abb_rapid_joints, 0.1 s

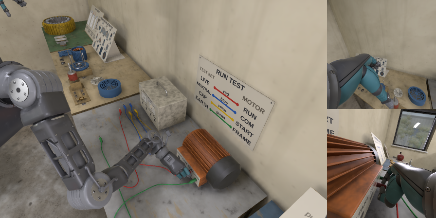R joints -31 30 17 98 -26 -95 136, 196 -674 35, 6 -54 -84, -67 -64 37, 0, tips 16 37 105, 18 59 108, 7 45 63, -10 43 55. L joints 53 46 -5 104 67 -90 33, 572 318 560, 20 -47 -86, -98 -2 -22, 96, tips 15 12 123, 21 -106 124, 4 -106 125, -13 -107 122. Torso joints 450. Base. Camera -310 -702 840, 73 20 -65, 26 -96 0
T_ROB_R: MoveAbsJ [-31.0,29.9,16.6,98.5,-25.6,-94.9,136.4], vmax, fine, tool0;
T_ROB_R: g_MoveTo 0.0;
T_ROB_R: Set_thumb [15.9,37.4,105.1];
T_ROB_R: Set_index [18.2,59.1,107.5];
T_ROB_R: Set_middle [6.5,44.9,62.6];
T_ROB_R: Set_ring [-10.3,42.9,55.4];
T_ROB_L: MoveAbsJ [52.8,46.5,-4.8,104.2,67.4,-90.3,33.3], vmax, fine, tool0;
T_ROB_L: g_MoveTo 96.0;
T_ROB_L: Set_thumb [15.0,12.0,123.1];
T_ROB_L: Set_index [21.1,-105.6,124.2];
T_ROB_L: Set_middle [4.0,-106.2,125.3];
T_ROB_L: Set_ring [-12.6,-106.9,121.5];
Set_torso [449.5];
Set_base [0.0,0.0,0.0];

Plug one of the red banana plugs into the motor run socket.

T_ROB_R: MoveAbsJ [-29.0,30.4,16.4,97.1,-25.4,-95.6,135.4], vmax, fine, tool0;
T_ROB_R: Set_thumb [20.8,56.5,93.7];
T_ROB_R: Set_index [23.2,39.2,94.5];
T_ROB_R: Set_middle [6.5,45.0,62.5];
T_ROB_L: MoveAbsJ [53.1,46.3,-5.1,103.9,67.2,-90.2,33.3], vmax, fine, tool0;
Set_base [0.1,-0.1,0.0];
